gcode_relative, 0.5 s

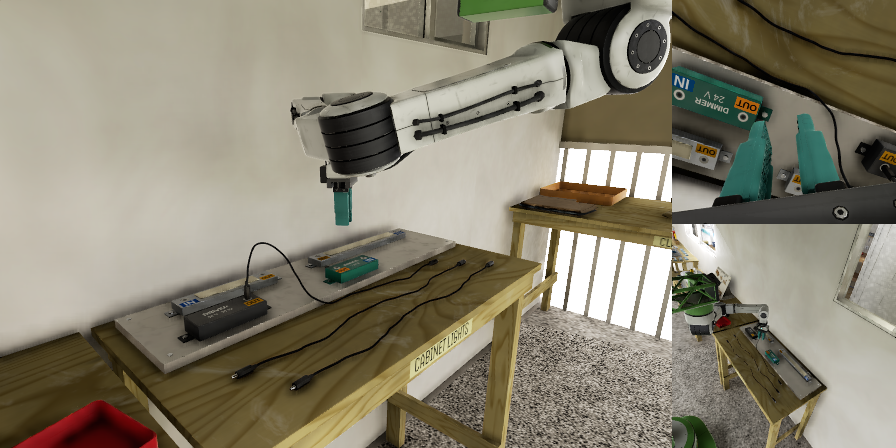R 776 18 190, -3 -1 -100, -42 91 0, 24. Base. Camera 245 740 416, 59 -77 -26, -79 -61 0

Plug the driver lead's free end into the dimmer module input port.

G91 G1 X-15.9 Y-71.5 Z-8.1 A3.6 B-8.4 C-24.3 S24.3
